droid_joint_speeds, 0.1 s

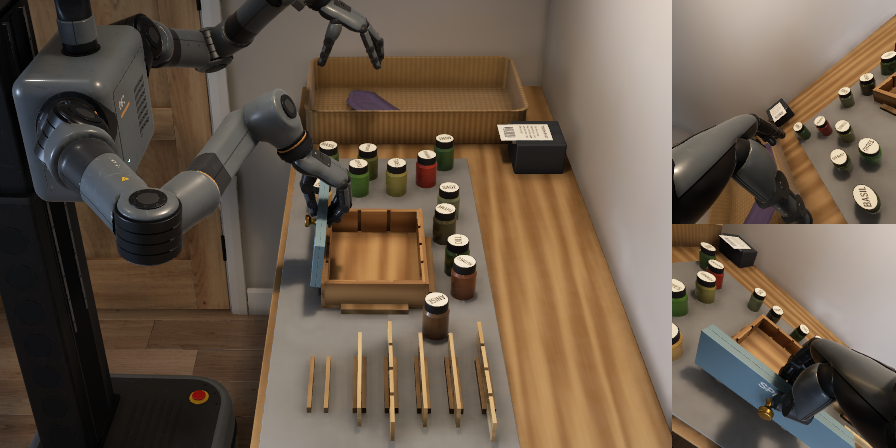R joints 62 70 -62 138 55 -82 80, 486 -105 143, -11 0 -99, 99 5 -11, 11, tips 17 31 123, 25 59 125, 6 59 124, -14 59 121. L joints 22 60 5 130 58 -101 37, 517 315 256, 0 0 -100, -100 0 0, 96, tips 17 13 122, 29 -106 123, 6 -107 125, -18 -107 121. Torso joints 589. Camera 599 -1515 1034, -5 84 -55, 100 5 -2

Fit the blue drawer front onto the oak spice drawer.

[-0.11, 0.04, -0.06, 0.09, -0.25, 0.07, 0.09, 1.00, 0.000, 0.000, 0.000, 0.000, 0.000, 0.000, 0.000, 0.000, 0.000, 0.000, 0.000, 0.000, 0.00, 0.00, 0.00, 0.00, 0.00, 0.00, 0.00, 0.00, 0.000, 0.000, 0.000, 0.000, 0.000, 0.000, 0.000, 0.000, 0.000, 0.000, 0.000, 0.000, 0.000]
